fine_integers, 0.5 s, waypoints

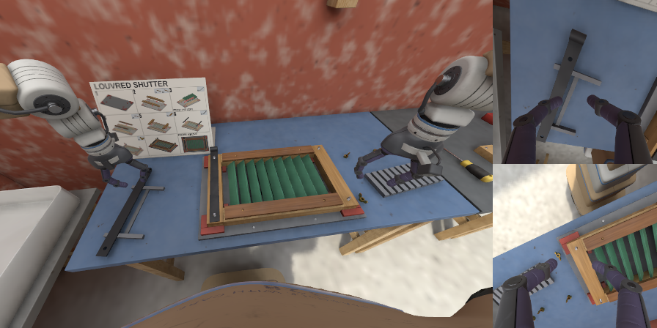R 306 -363 186, 0 0 -100, 42 91 0, 54, tips 0 -36 146, 0 35 146. L 432 322 91, 0 0 -100, 27 -96 0, 38, tips 0 27 146, 0 -27 147. Base. Camera 98 -8 528, 64 -7 -76, -10 -99 0
30627,-36287,18617,6800,30655,51,5420,0,-3580,14574,0,3499,14629,43230,32186,9146,31107,4248,53,3784,0,2733,14575,0,-2711,14661,0,0,0

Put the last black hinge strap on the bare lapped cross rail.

30609,-36238,18649,6798,30651,37,5468,0,-3596,14575,0,3532,14632,42871,35728,6798,31300,-2214,-44,3786,0,2699,14571,0,-2727,14689,-1,4,4
